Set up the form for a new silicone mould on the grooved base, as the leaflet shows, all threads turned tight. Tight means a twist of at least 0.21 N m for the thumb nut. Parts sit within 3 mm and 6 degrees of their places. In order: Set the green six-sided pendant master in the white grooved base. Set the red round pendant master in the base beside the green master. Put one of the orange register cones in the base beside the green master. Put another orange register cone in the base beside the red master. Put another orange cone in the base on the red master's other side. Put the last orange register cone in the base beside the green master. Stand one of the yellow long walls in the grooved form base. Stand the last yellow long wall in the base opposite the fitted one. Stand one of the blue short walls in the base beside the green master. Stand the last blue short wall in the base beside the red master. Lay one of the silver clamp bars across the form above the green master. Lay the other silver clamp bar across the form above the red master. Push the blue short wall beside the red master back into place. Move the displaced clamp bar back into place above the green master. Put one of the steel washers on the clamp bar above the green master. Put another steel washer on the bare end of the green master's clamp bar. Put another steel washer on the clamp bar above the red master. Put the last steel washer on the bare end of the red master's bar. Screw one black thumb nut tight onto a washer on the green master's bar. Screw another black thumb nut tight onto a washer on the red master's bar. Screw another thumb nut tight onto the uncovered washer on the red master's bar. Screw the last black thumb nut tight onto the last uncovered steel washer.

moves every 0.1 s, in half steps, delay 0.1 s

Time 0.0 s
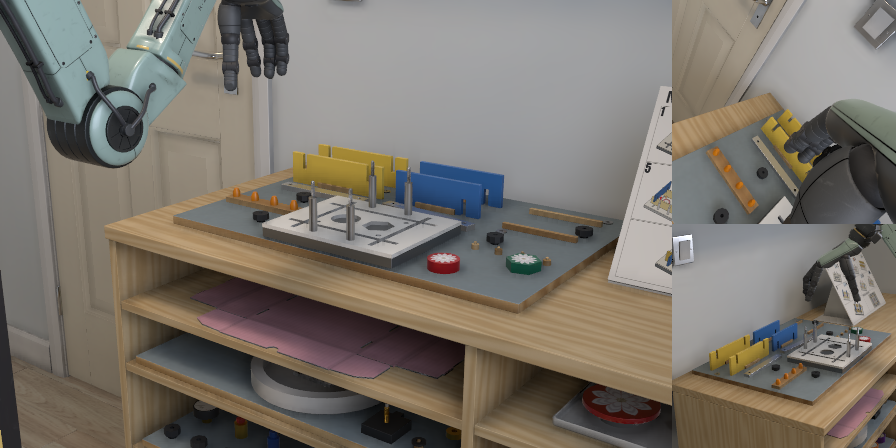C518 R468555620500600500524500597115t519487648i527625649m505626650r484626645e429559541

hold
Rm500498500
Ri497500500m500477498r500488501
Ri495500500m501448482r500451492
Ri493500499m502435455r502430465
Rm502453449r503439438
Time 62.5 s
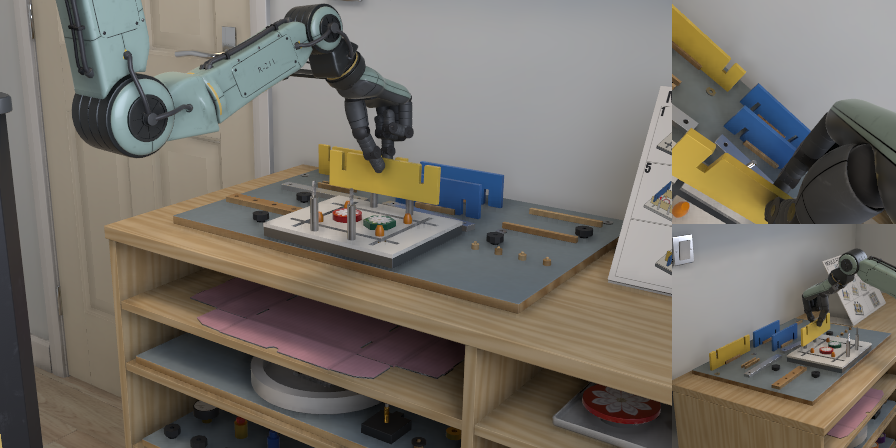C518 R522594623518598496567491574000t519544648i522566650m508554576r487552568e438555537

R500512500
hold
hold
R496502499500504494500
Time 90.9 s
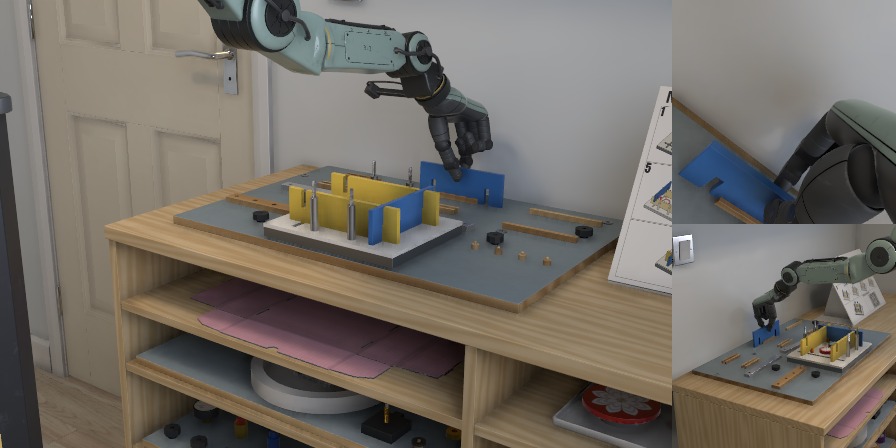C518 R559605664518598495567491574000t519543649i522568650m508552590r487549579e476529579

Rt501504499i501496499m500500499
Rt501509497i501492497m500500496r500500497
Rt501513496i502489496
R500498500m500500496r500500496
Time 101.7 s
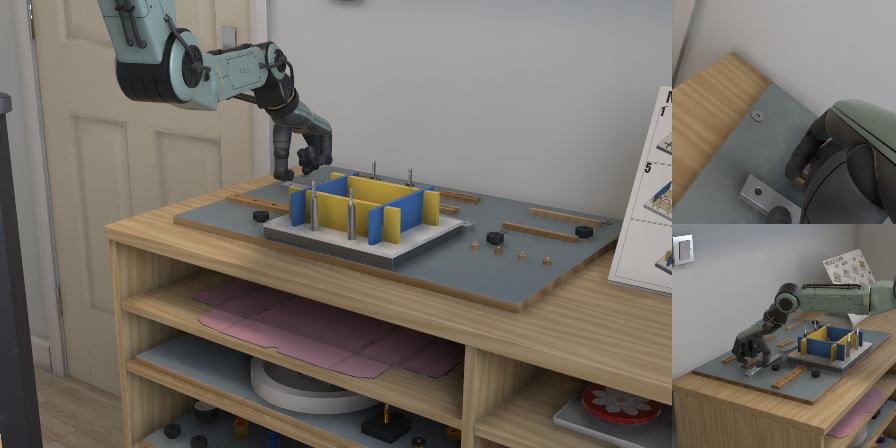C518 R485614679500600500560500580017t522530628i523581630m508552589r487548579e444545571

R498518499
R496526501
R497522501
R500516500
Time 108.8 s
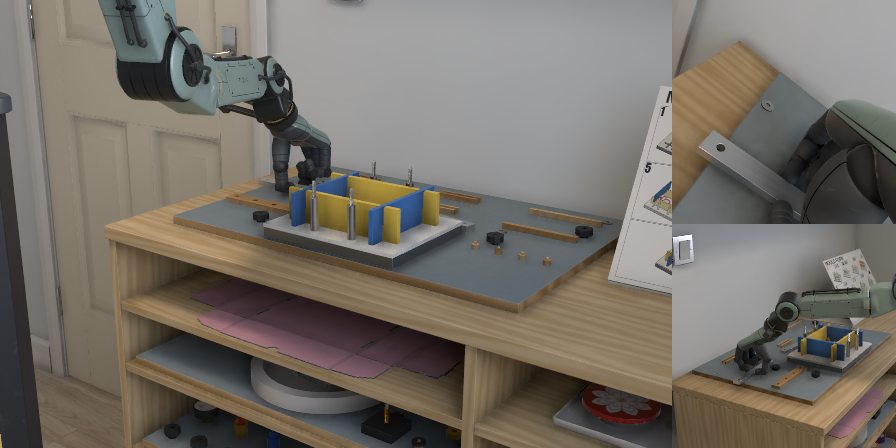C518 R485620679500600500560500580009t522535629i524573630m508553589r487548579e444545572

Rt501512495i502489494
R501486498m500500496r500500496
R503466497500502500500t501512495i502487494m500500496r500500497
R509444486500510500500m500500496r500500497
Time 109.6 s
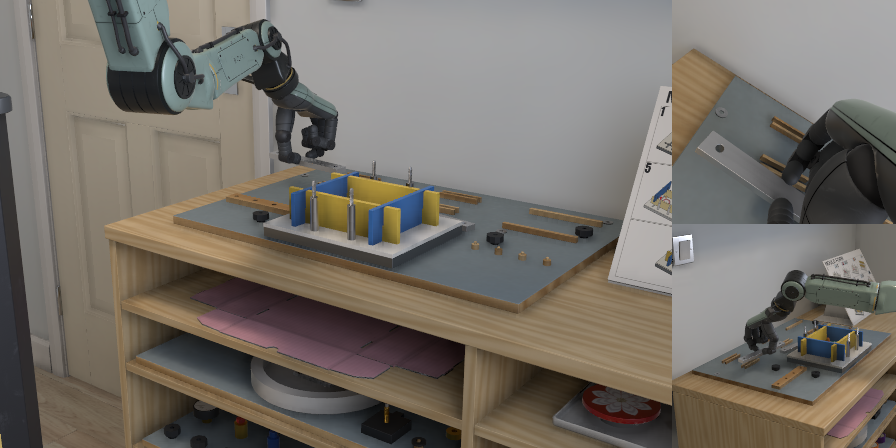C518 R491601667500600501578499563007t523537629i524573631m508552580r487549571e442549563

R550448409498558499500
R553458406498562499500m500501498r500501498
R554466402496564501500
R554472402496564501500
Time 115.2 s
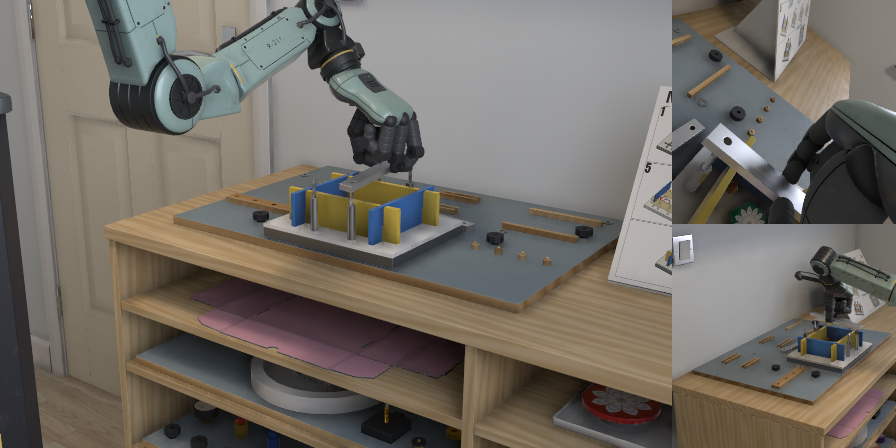C518 R522592606500600500580500440007t522537628i524572630m508554576r486552567e447551552

R501504503492498506500
R501508504486496510500
R499510504489496509500
R500512500
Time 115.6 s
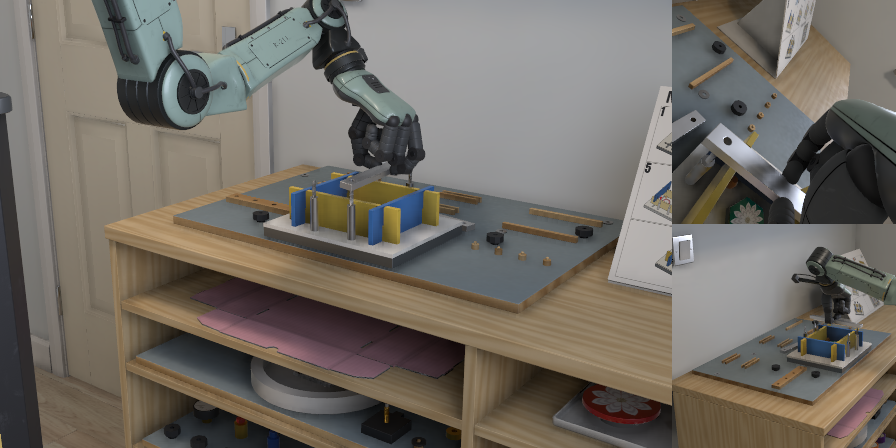C518 R522594607494600492581500442007t522537628i524572630m508554576r486552567e449550556

R501512498
R499514497
R500518500
R499522502
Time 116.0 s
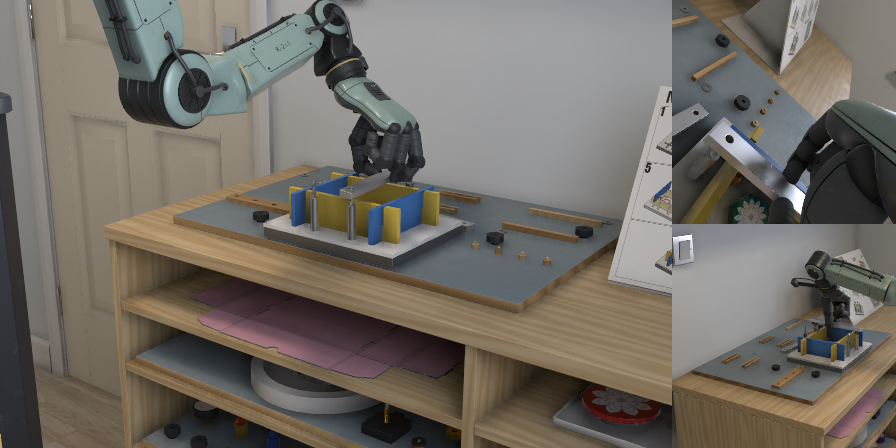C518 R522597607494600492582500442007t523537628i524572630m508554576r486552567e449550555

R500520500
R500514500t500511496i503487493
R500506500
hold
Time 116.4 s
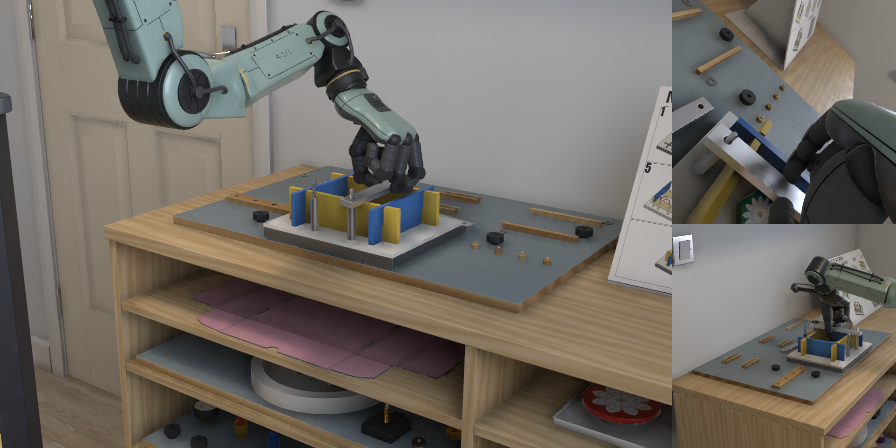C518 R522601607494600492582500442007t523537628i525572630m508554576r486552567e449550555

hold
Rt500506498i500493497
Rt500500499i499500500
Rt500499500
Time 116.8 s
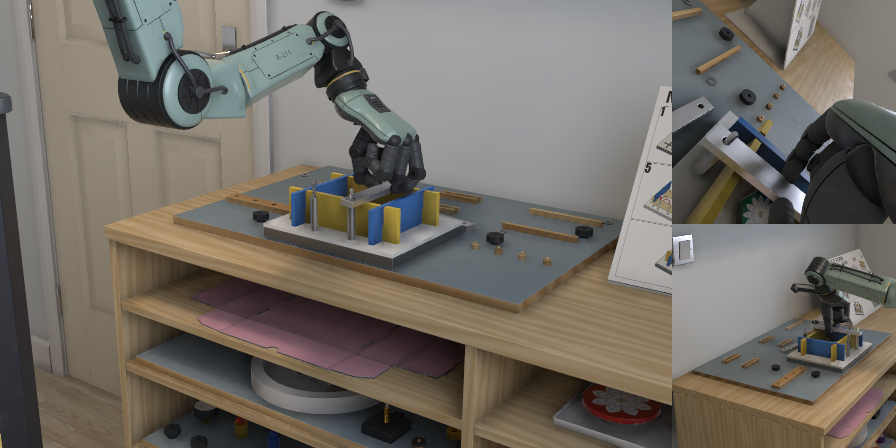C518 R522601607494600492581500442008t523537628i524573631m508554576r486552567e449550555

Ri501501500
Rt500499500
Rt500499499i501501499
Rt500495500i500505499m500500501r500500501
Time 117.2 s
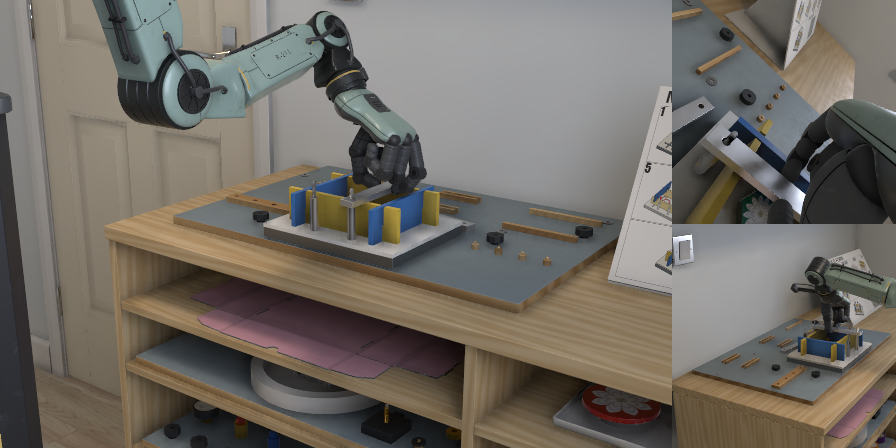C518 R522601607494600492582500442010t523535628i525575631m508554576r486552567e449550555

Rt500492500i498511499m500499506r500498505
Rt499489501i497513500m500498509r500499506
Rt498489504i497512501m500498509r500499506
Rt497489510i497509507m500500507r501499506
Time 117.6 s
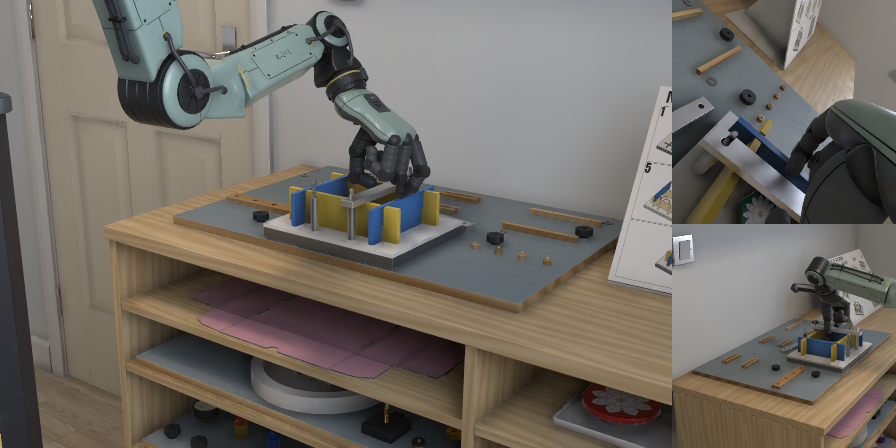C518 R522601607494600492582500442027t522524629i522588630m508552584r486551573e449550555

Rt496490515i497508512m500501505r501498505
Rt499491515i498510518r500498504
Rt500494510m500500502r500499503
Rt501497504i500511510
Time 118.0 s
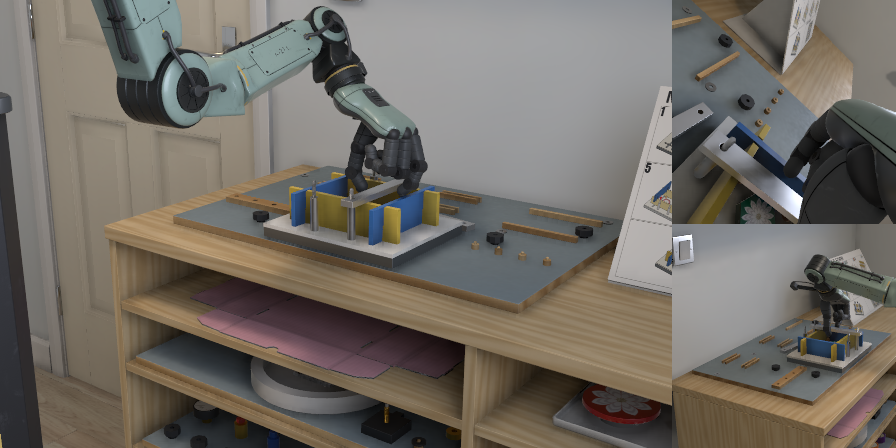C518 R522598608497600492582498442039t519512647i520587646m508553589r486548579e449550556

Rt500497501i499516505
Rt500499500i499518503
Rt500501499i499523501
R507504490i499524499
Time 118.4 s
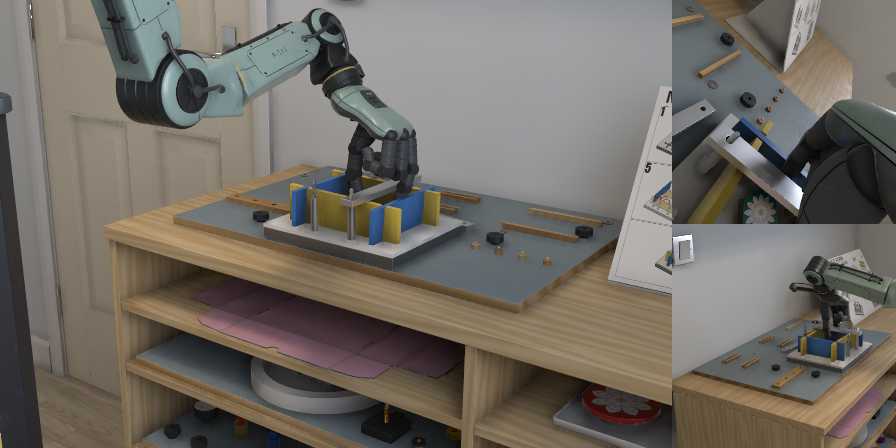C518 R521599608496600492582499443041t519510648i520588651m508552589r487548580e448550556

R509490490t499501500i499526498
R524474497502490501500t500500501i498527497
R550462507501472496500t500500501i498524496
R572460517502456494500t501500500i499520497
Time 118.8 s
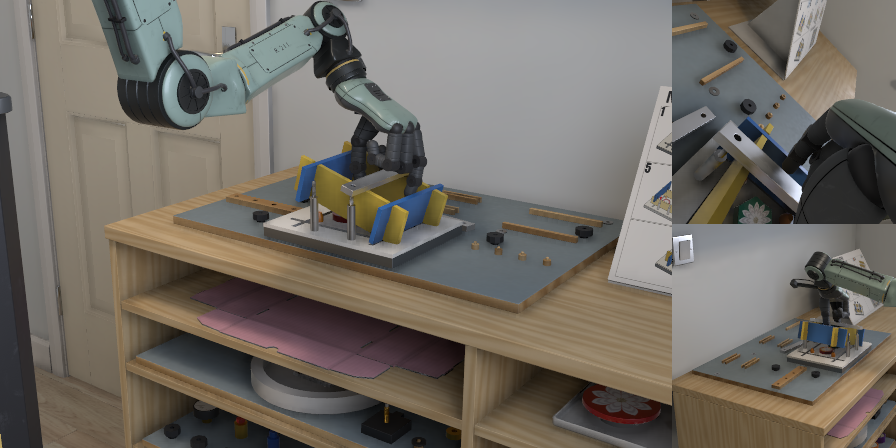C518 R526594608497600492587498451047t519511648i519603649m508552589r487548580e449550555

R589468524502444492500i499515497
R593478529504438493500i500491501
R593486529507436492500t499500499i501484501
R593494529507436490500
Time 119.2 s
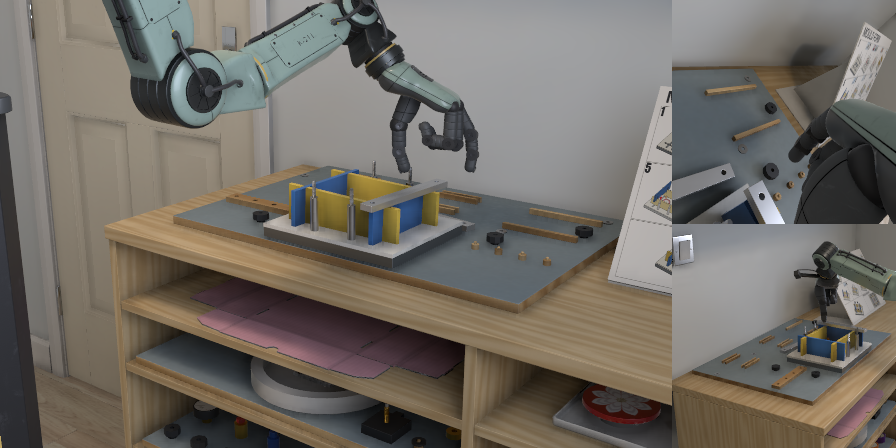C518 R546589614504600495600495494050t520512648i519608648m508552589r487549580e455549554

R592506529507438492500i501493500
R587524523509442492500
R579550521510448495500
R562564515508460494500
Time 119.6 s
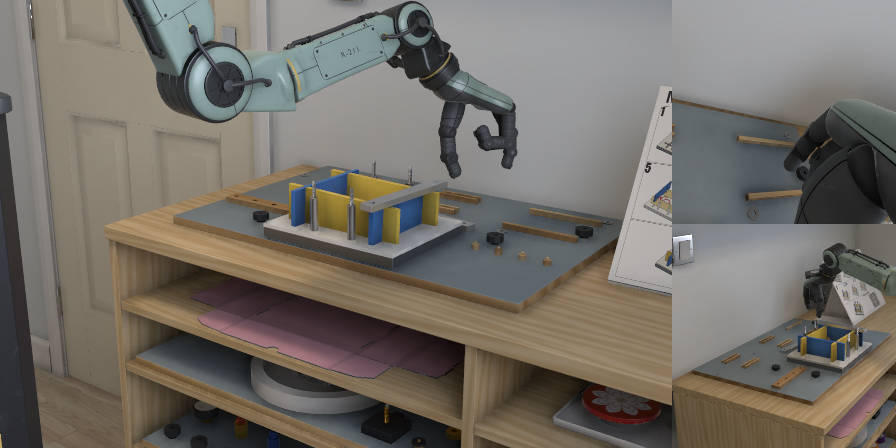C518 R565595620509600502592491537046t519511647i520601648m508552589r487549580e465546553

R536562507506478495500
R512552502503490497500
R502532501t501500500
R500514500
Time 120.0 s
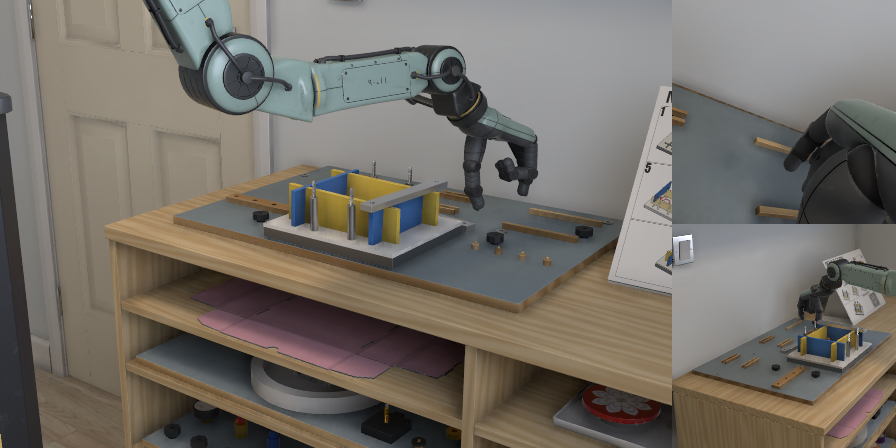C518 R570606622510599505587489547046t519512647i520601648m508552589r487549580e468545553

hold
R500502500
hold
hold
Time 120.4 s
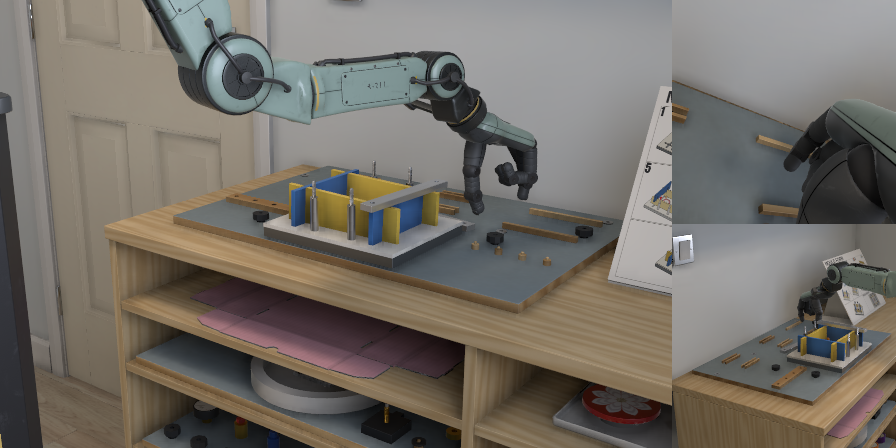C518 R570607622510599506587488547046t520512647i520601648m508552589r487549580e468545553

R500516500
R500530500
R500530500
R500522500503500499500
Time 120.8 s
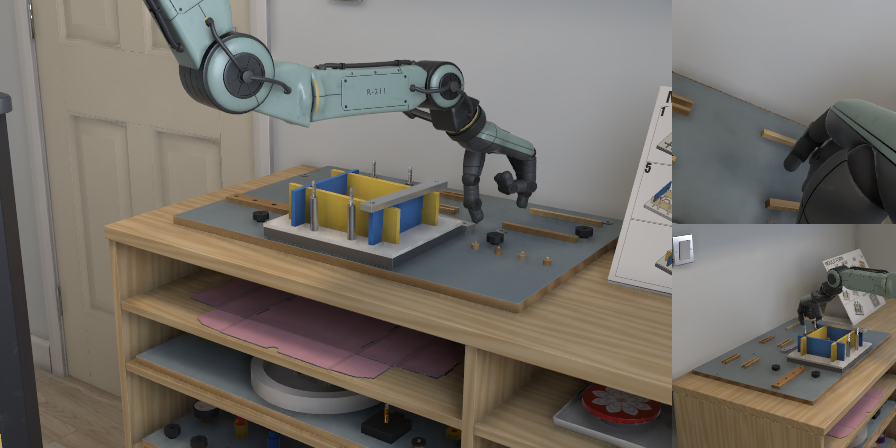C518 R570611622510599506587488547046t520512647i520601648m508552589r487549580e469544553

R500514500
R497508501
R484502510
R471500520
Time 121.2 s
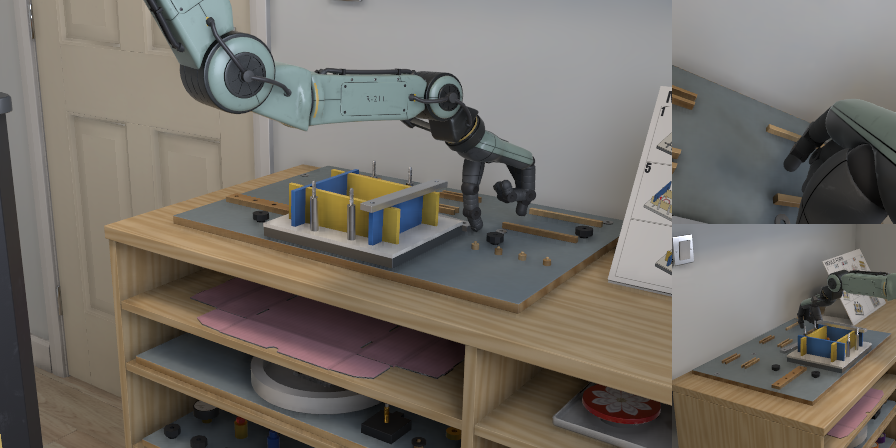C518 R569614622511599507587487547046t519512647i520601648m508552589r487549580e468545553

R466500523t499500500
R468500521t499500501
R470500522t499499501
R472500523
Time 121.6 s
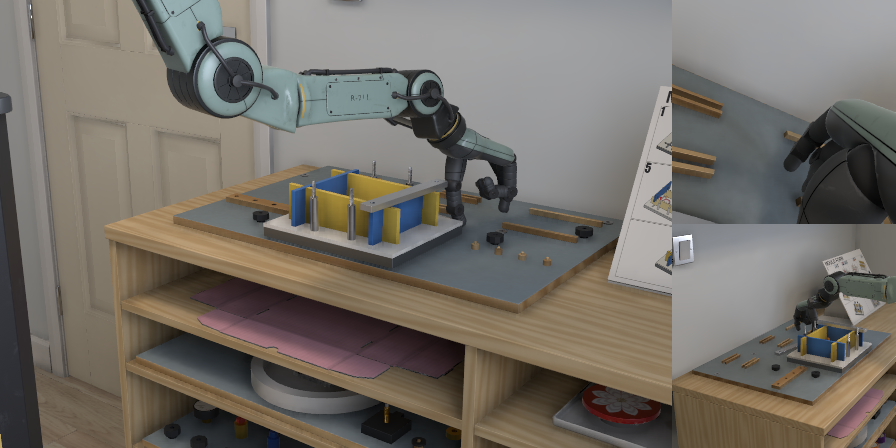C518 R563613627511599507587487547046t517512647i520601648m508552589r487549580e465546554

R472502521
R474502521
R474500523
R473500525t502499500
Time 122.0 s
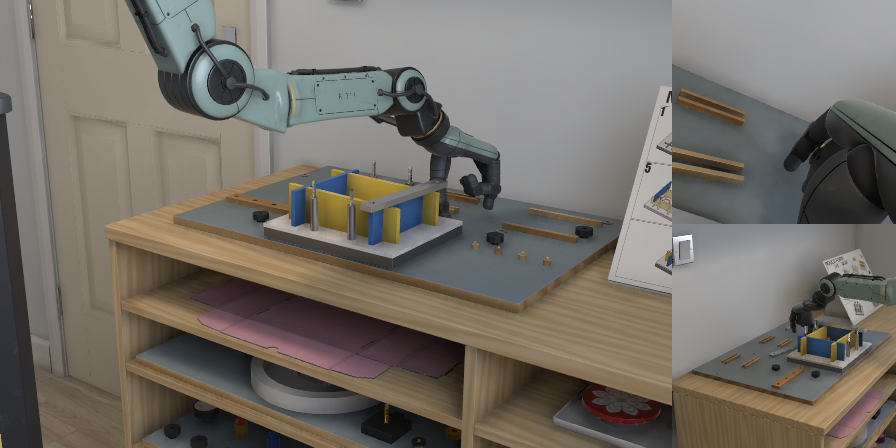C518 R557614632511599507587487547046t516512648i520601648m508552589r487549580e462547555

R475500526
R478500524
Rt502500499
R499496504
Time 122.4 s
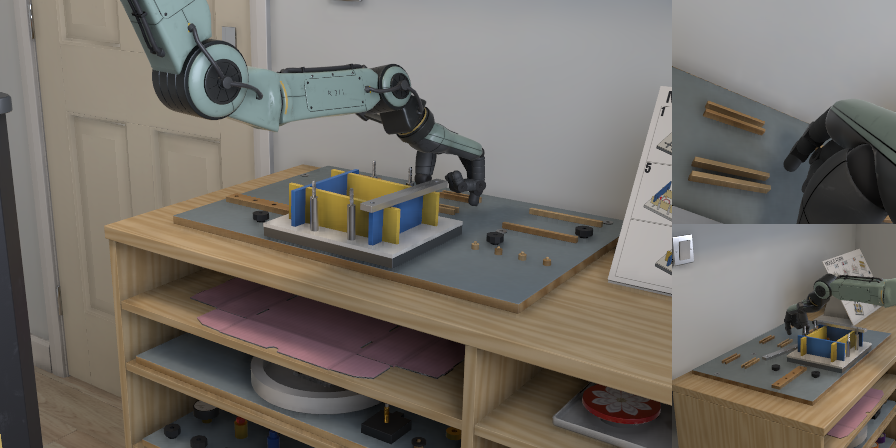C518 R552614637511599506587487547046t517511647i520601648m508552589r487549580e460547556

R503488499t501500499
R501478498t499500500
R499468497t501500501
R500464500
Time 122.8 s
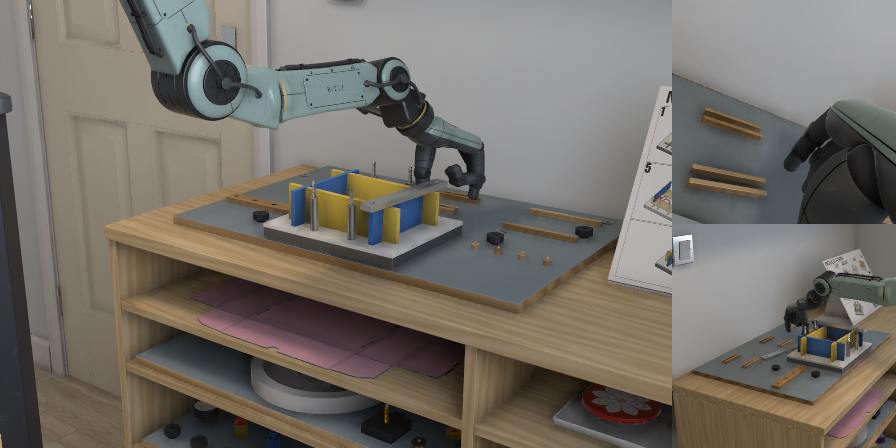C518 R552609637511599507587487547046t518511647i520601648m508552589r487549580e459547556

R500478500
Rt501500500
hold
hold
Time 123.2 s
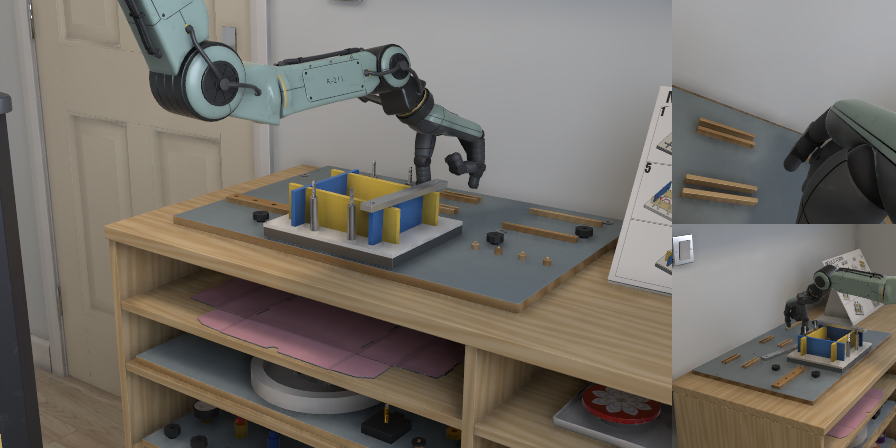C518 R552606637511599507587487547046t519512648i520601648m508552589r487549580e459547556

R489500534497496503500t500500499i499497497
R476502570496490505500t500504493i500494491
R450506585494486506500t501508486i501492486
R425516577493482508500t502510483i502491486
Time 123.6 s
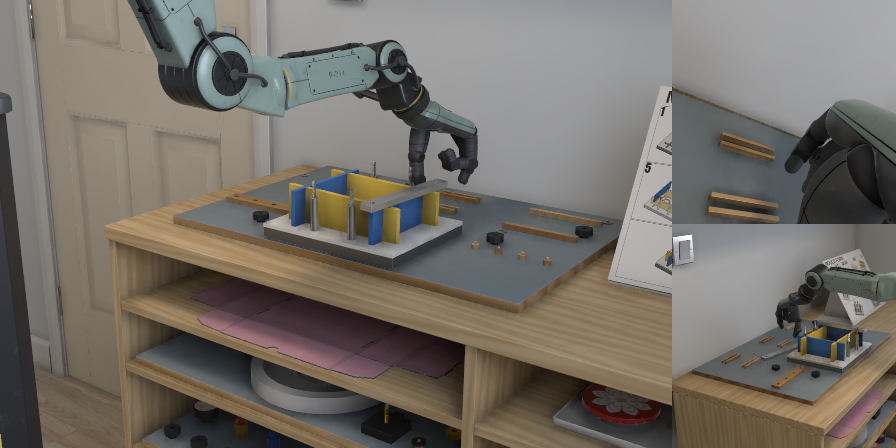C518 R546607649507600504585492553038t520516641i520594639m508552589r487549580e461544563

R406518552495482509500t502510488i502491491
R399518527495486509500t502510494i502490496
R415520509496490507500t500511498i501491499
R441520500497492503500t500500499i501498499m500500499r500500499
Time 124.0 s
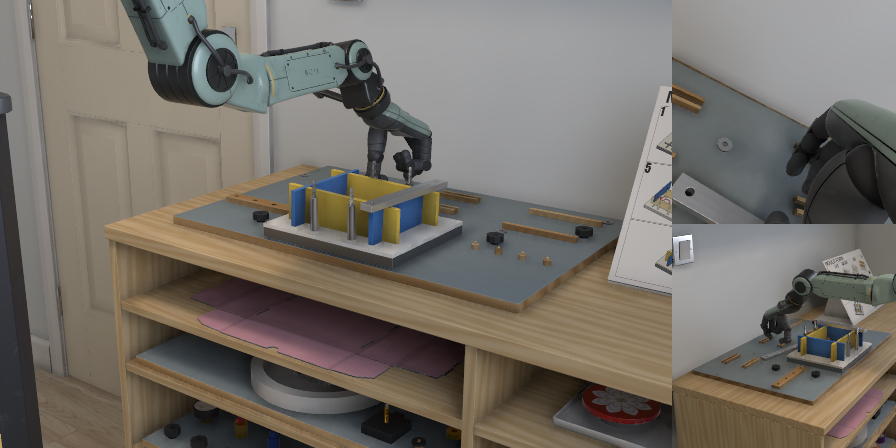C518 R525611657501600500578499562019t522529629i523582630m508552589r487549580e455546564

R471516497t499493500i500499500m500500501r500500499
R492512499t500495500i500498500m500500501r500499500
R500506500501500503500t500502500m500500501r500500501
hold
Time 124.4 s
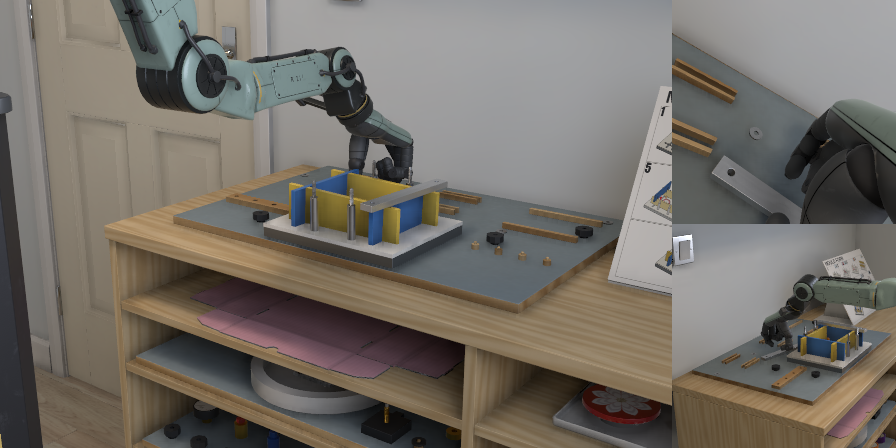C518 R521614657500600500577500564021t522526629i523580630m508552590r487548580e453547563

Rt501505500
Rt501505500
R500502500t501503499i501497499m500500499r500500499
R500512500t500501500i500500501
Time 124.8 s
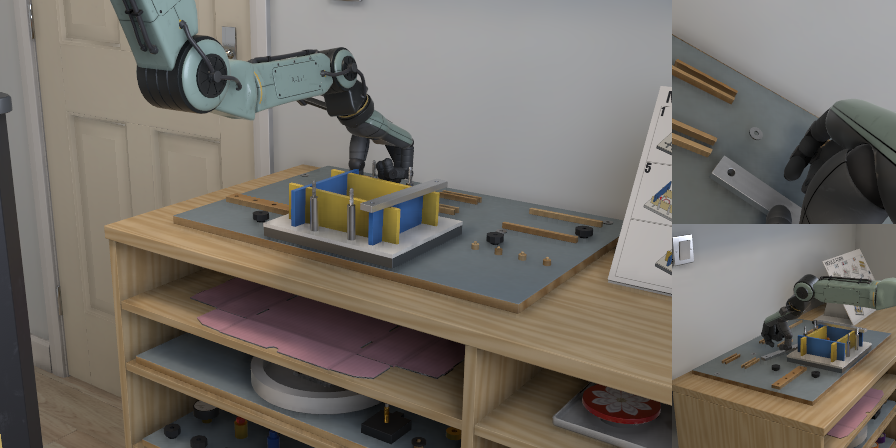C518 R522614657500600500577500563015t522532629i523579630m508552590r487548580e453546563

R501524498i500500501
R499524497t500501501
R498518499i500501500
R500512500500498500500
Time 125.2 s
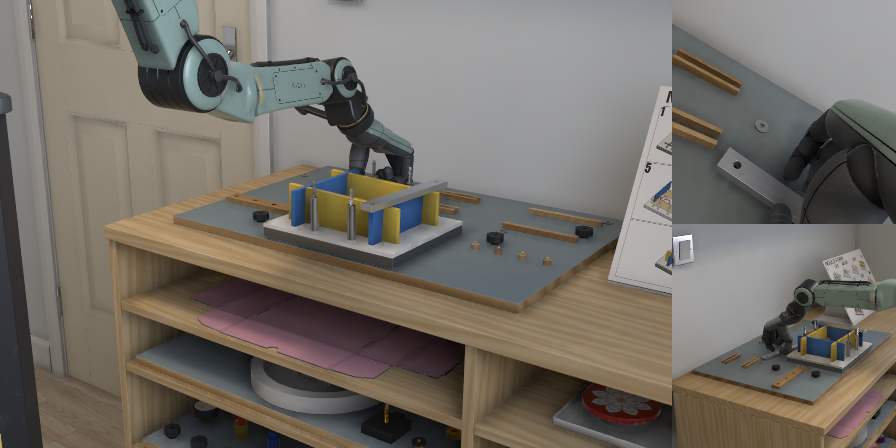C518 R521618656500600500577500564014t523532629i523579631m508552589r487548579e454546563

R500508500
hold
R500502500
hold
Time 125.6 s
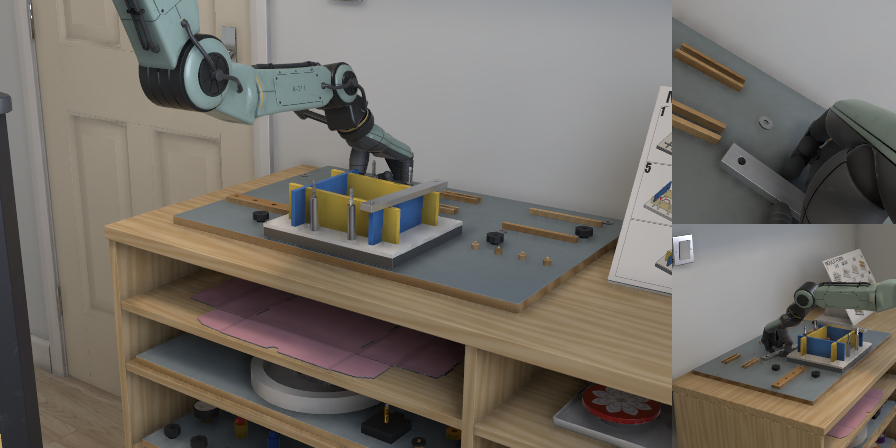C518 R522620656500600500577500564014t523533629i523579631m508552589r487548579e454546564

hold
Rt500502500i500498500
Rt499505500i500495500
Ri500495500
Rt500502500i501495500
Rt500498499i500499499
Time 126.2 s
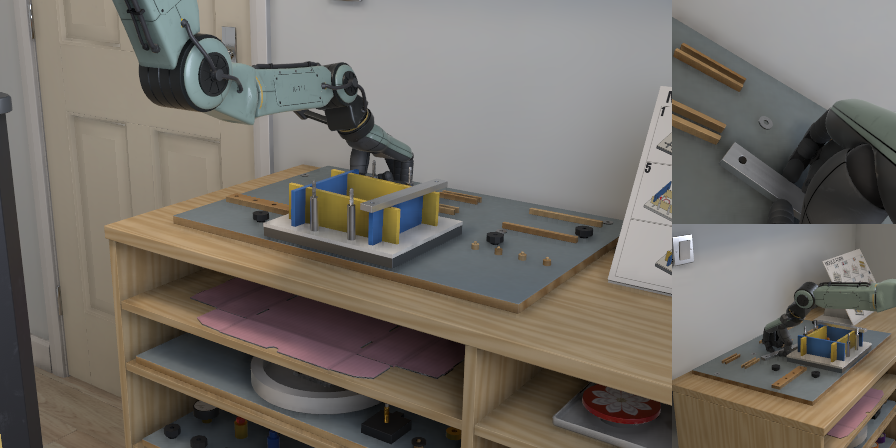C518 R522620656500600500577500564008t522537630i524575631m508552589r487548579e454546564

Rt501502497i501495497m500500499r500500499
Rt501508495i501491495m500500496r500500496
Rt501513495i502489495
R500496500t501511496m500500496r500500496
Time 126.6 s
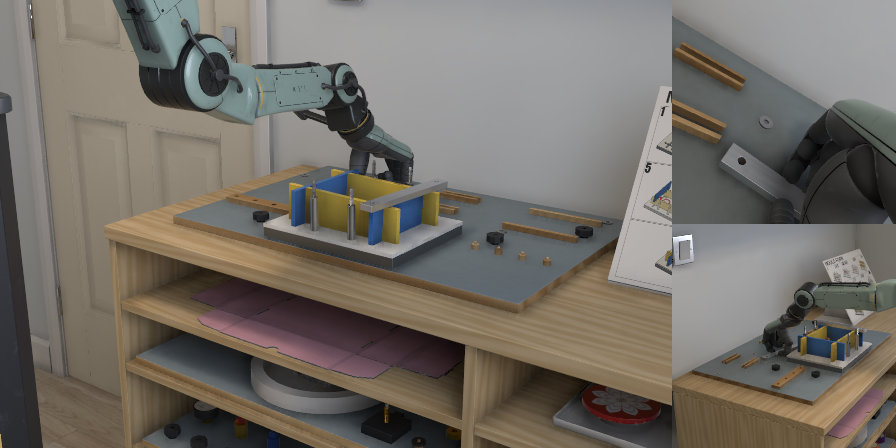C518 R522620656500600500577500564007t522537628i524573630m508552586r487548576e454546564

R500480500t501512496i502488495m500500496r500500497
R500460500t501512495m500500496r500500497
R500432500500502500500t501513495i502487494m500500496r500501497
R502408501500506500500m500500496r500501497
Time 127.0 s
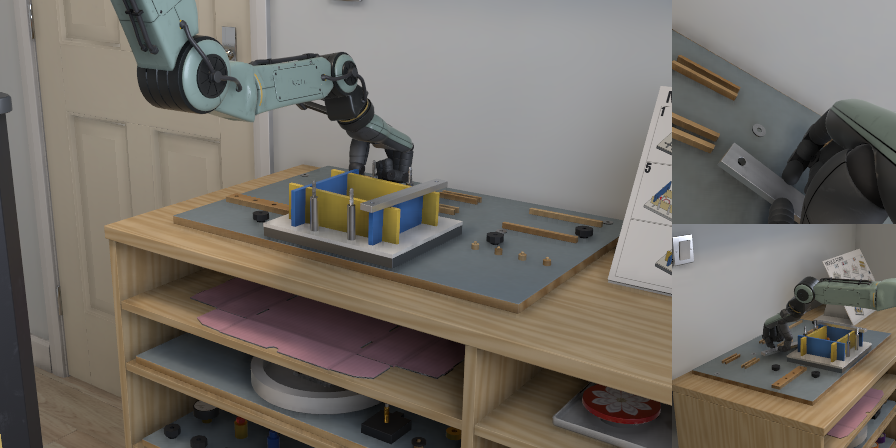C518 R521612656500600500577500564006t522537629i524573631m508552581r487549572e453547562

R510394501498522499500
R518396497496542499500m500500497r500501497
R516416488496558499500
R509446478496564499500m500501498r500501498
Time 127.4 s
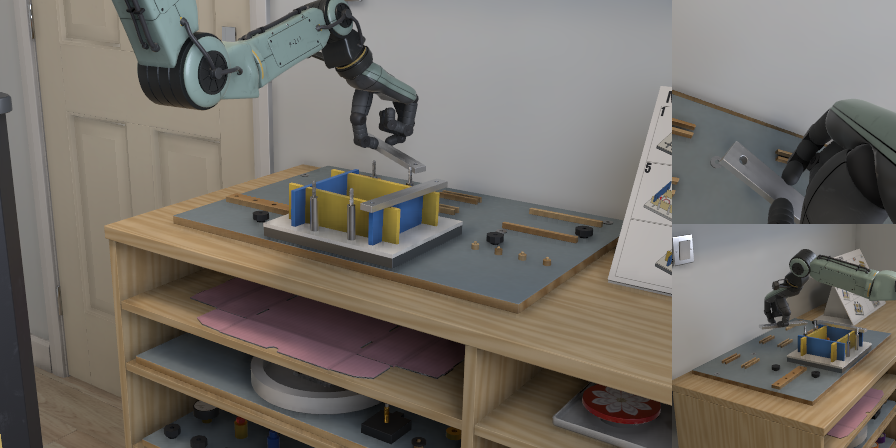C518 R524592656501600500589500545006t522537629i524573631m508552578r487550569e453546565

R501466465494568498500
R490480451494568500500m500502499r500501499
R480490437494568500500
R472498424494568500500
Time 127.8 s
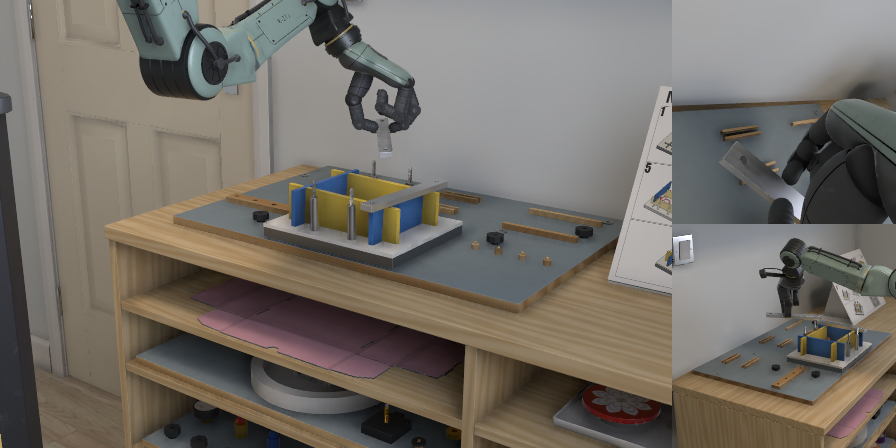C518 R522585644499600497599500488007t522537629i524573631m508554576r487551568e452544570

R461506410496568501500
R456510406496562501500
R460518420495548503500
R472522443495534503500
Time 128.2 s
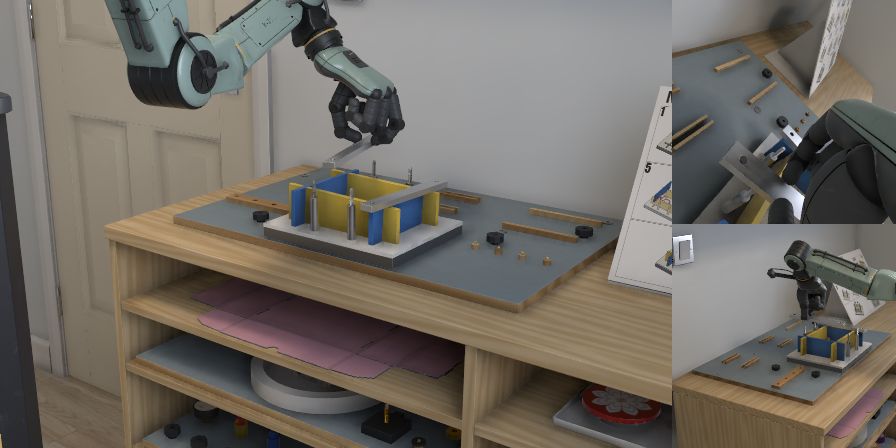C518 R513588626497600496584500446007t522537629i524573631m508555576r487551568e448547565

R486520470
R496514492496506501500
R500506500497502501500
R500500500
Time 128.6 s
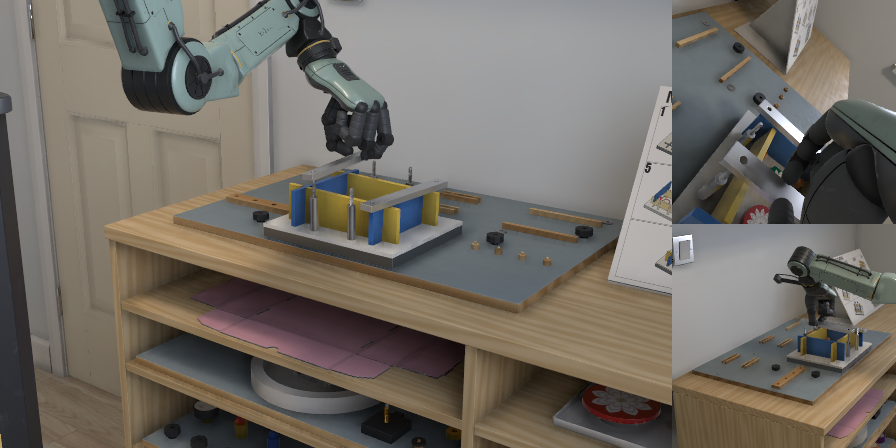C518 R511591622496600495580500440007t522537629i524573631m508555576r487551568e448547564

hold
hold
hold
R500502500e499494497
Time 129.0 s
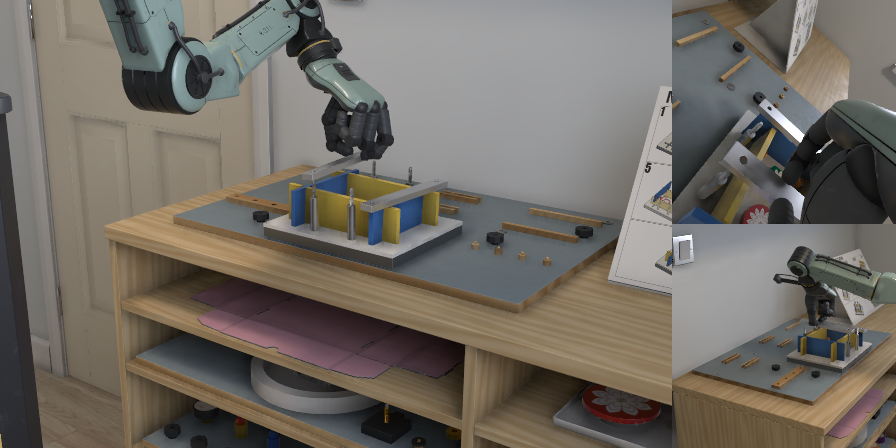C518 R511591622496600494580500440007t522537629i524573631m508555576r487551568e448547564

Re499486497
Re499478497
Re499476497
R500498500e499478497
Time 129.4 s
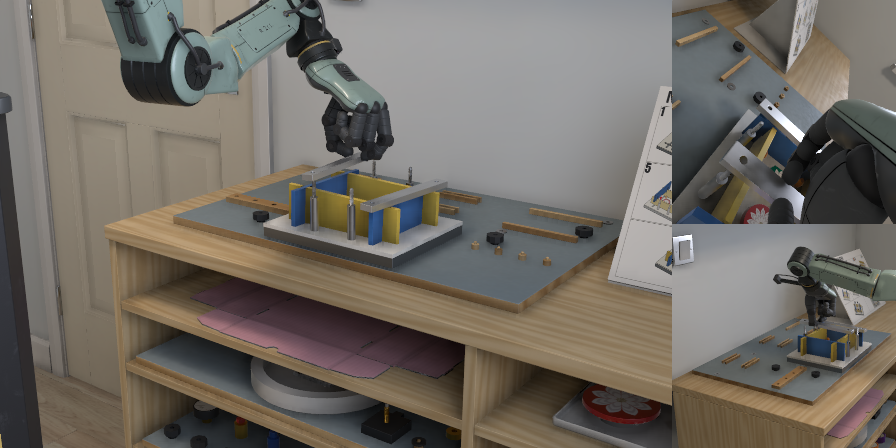C518 R511591622496600494580500440007t522537629i524573631m508555576r487551568e448543564

Re499486497
hold
hold
hold
hold
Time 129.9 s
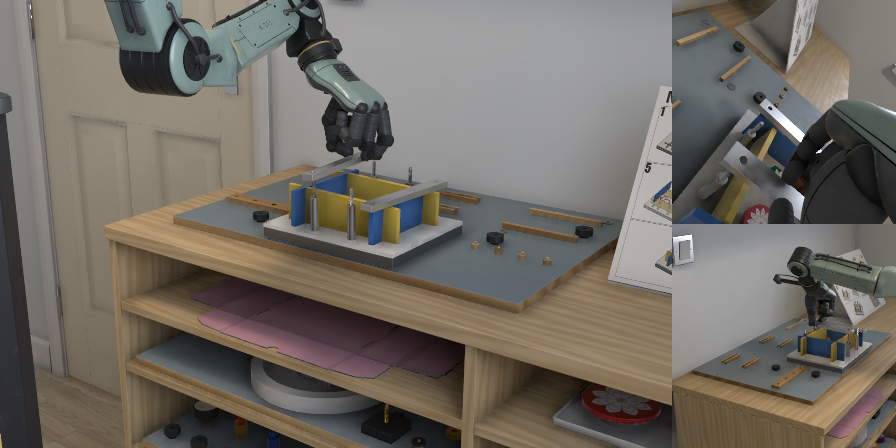C518 R511591622496600494580500440007t522537629i524573631m508555576r487551568e448541564

R501504498499498508500
R501510498499498516500
R503512499500498513500
R502510501
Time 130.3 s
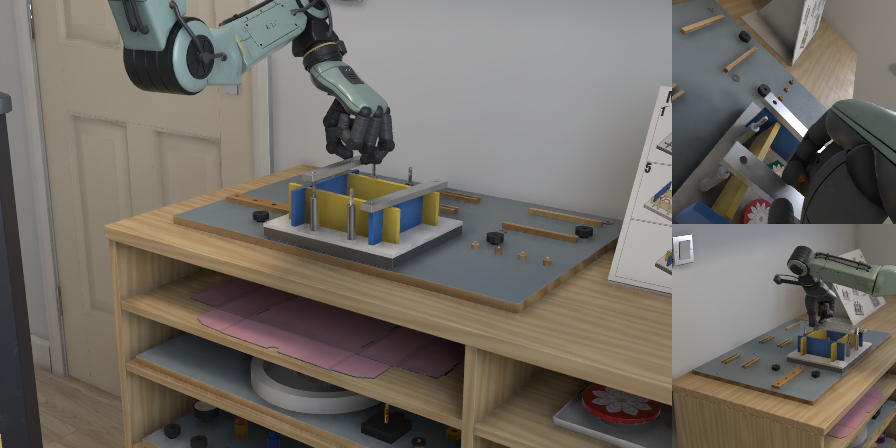C518 R511593622488599494580506441007t522537629i524573631m508555576r487551568e449541564

R500510500500500500500
R498514499
R498518499
R500520500
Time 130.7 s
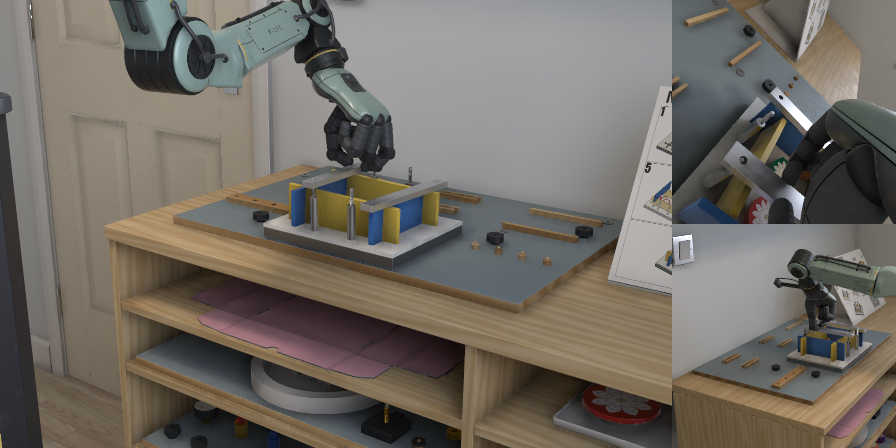C518 R511596622488599494581506441007t522537629i524573631m508555576r487551568e449541564

R500518500
R500514500
R500508500
hold
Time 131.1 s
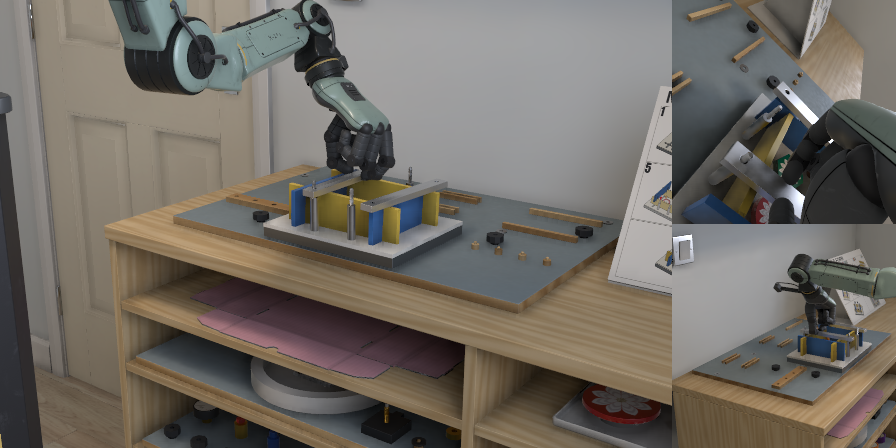C518 R511599622488599495580506441007t522537628i524573631m508555576r487551568e449541564

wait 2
R500506500
hold
R498506499
R499506497
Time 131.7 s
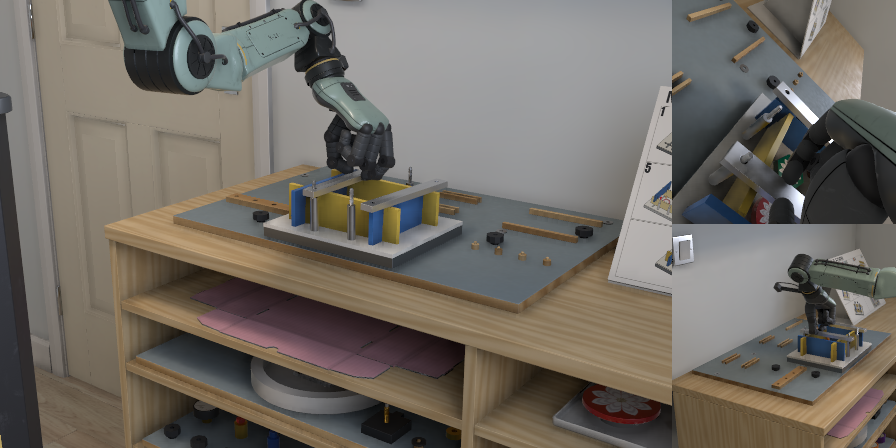C518 R511599622488599495580506441007t522537628i524573631m508555576r487551568e449541564

hold
R501506498
R503506499
hold
R500506500
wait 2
R500494500
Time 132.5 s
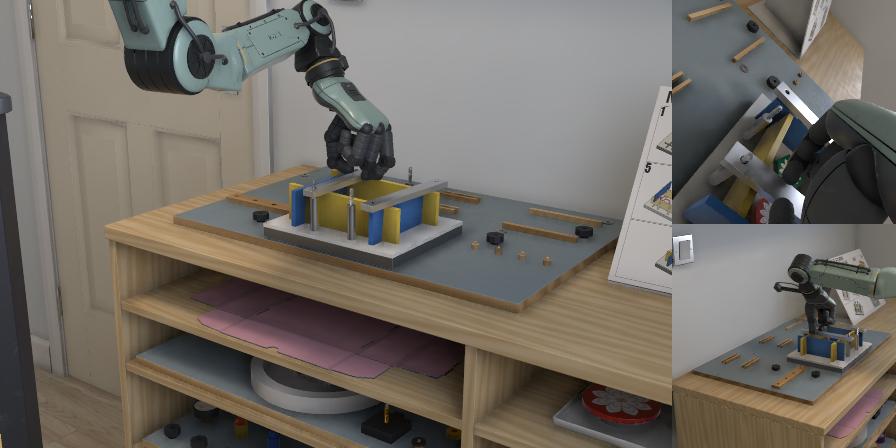C518 R511599622488599495580506441007t522537628i524573631m508555576r487551568e449541564

R500480500
R500468500
R500464500
R499474497
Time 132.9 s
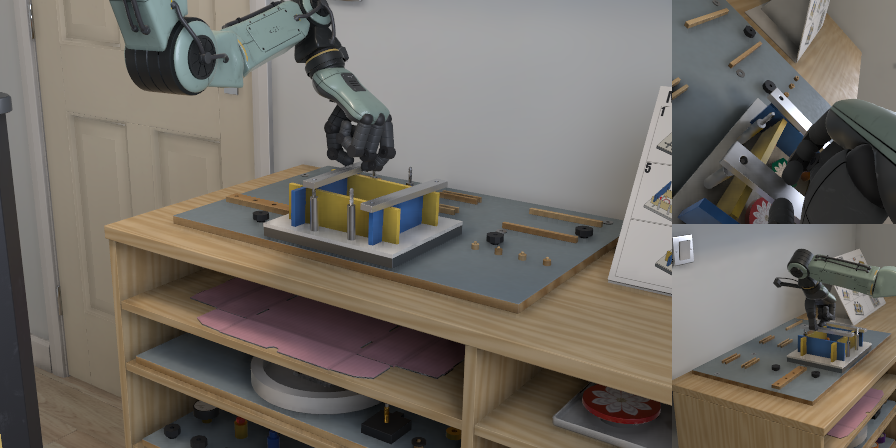C518 R511593622488599494580506441007t522537629i524573631m508555576r487551568e449541564

R500486500
R500494500
hold
hold
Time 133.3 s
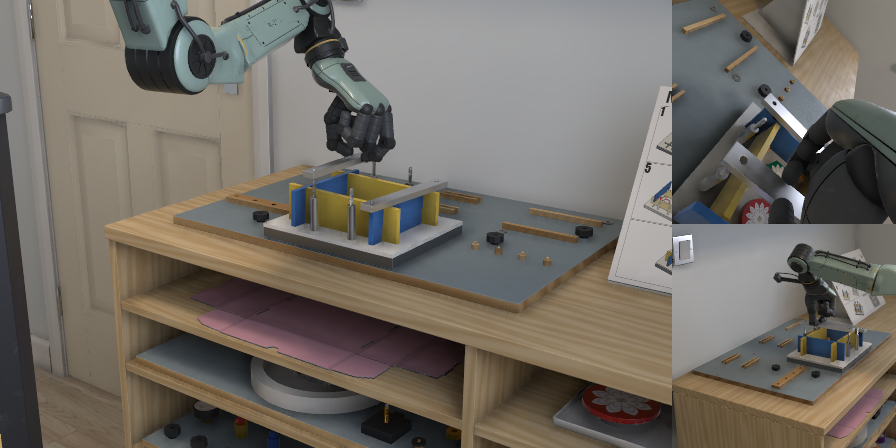C518 R511591622488599494580506441007t522537629i524573631m508555576r487551568e449541564

R500504500500502500500
R500510500
R502512501
R502510501
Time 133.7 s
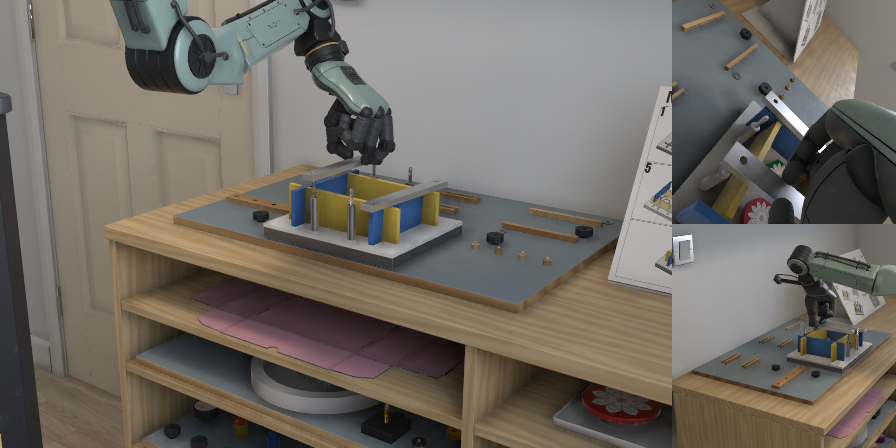C518 R511593622488599494580506440007t522537629i524573631m508555576r487551568e450541564

R500512500
R498514499
R498518499
R500522500
